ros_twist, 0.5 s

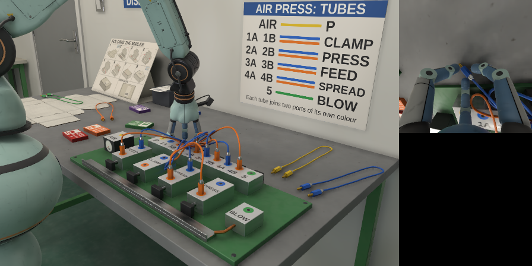R 448 -171 14, 22 16 -96, -78 -56 -28, 27, tips 0 -22 147, 18 10 147, -19 11 147. Base. Camera -382 -778 406, 78 52 -34, 55 -83 0

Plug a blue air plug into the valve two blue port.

twist: {linear: {x: 0.000, y: 0.000, z: 0.000}, angular: {x: 0.00, y: 0.00, z: 0.00}}
gripper: {position: 0.000}
thumb: {thumb_x: 0.000, thumb_y: 0.004, thumb_z: -0.001}
index: {index_x: -0.048, index_y: -0.027, index_z: -0.025}
middle: {middle_x: 0.037, middle_y: -0.019, middle_z: -0.018}
cmd_vel: {linear: {x: 0.000, y: 0.000}, angular: {z: 0.000}}
